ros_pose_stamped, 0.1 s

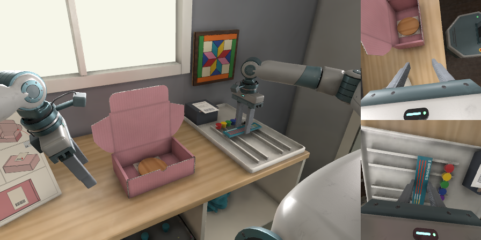R 662 -362 45, 0 0 -100, 100 1 0, 44. L 550 277 137, 13 -33 -94, -99 -4 -12, 75. Base. Camera 13 301 534, 78 -43 -46, -48 -88 1
right_pose: {position: {x: 0.6616, y: -0.3616, z: 0.0454}, orientation: {x: -0.703, y: -0.711, z: 0.001, w: 0.001}}
right_gripper: {position: 0.0436}
left_pose: {position: {x: 0.5497, y: 0.2767, z: 0.1374}, orientation: {x: 0.703, y: -0.688, z: 0.163, w: 0.072}}
left_gripper: {position: 0.0752}
base: {forward: 0.0000, left: 0.0000, turn_left: 0.000}

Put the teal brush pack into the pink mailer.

right_pose: {position: {x: 0.6579, y: -0.3536, z: 0.0994}, orientation: {x: -0.704, y: -0.711, z: 0.000, w: 0.000}}
right_gripper: {position: 0.0386}
left_pose: {position: {x: 0.5492, y: 0.2768, z: 0.1370}, orientation: {x: 0.703, y: -0.688, z: 0.163, w: 0.072}}
base: {forward: 0.0001, left: -0.0002, turn_left: 0.000}
